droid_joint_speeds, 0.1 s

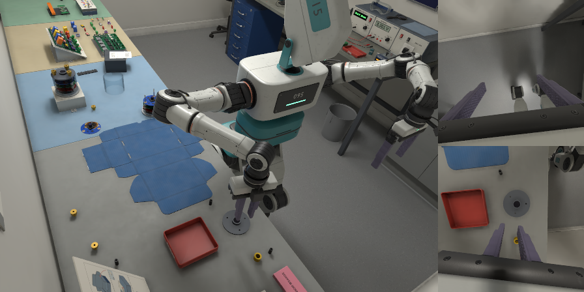R joints 143 67 -139 107 -72 87 45, 409 -384 133, 0 0 -100, 24 97 0, 32. L joints 123 29 -104 82 -62 97 -129, 490 155 235, 0 0 -100, 0 -100 0, 128. Torso joints 297. Base. Camera 818 -825 948, -59 44 -68, 50 86 11

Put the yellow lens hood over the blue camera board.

[-1.09, -0.45, 0.71, -0.74, -0.10, -0.19, -0.41, 0.70, 0.00, 0.01, 0.00, 0.03, -0.01, -0.01, 0.01, 0.00, 0.007, 0.000, 0.000, 0.00]
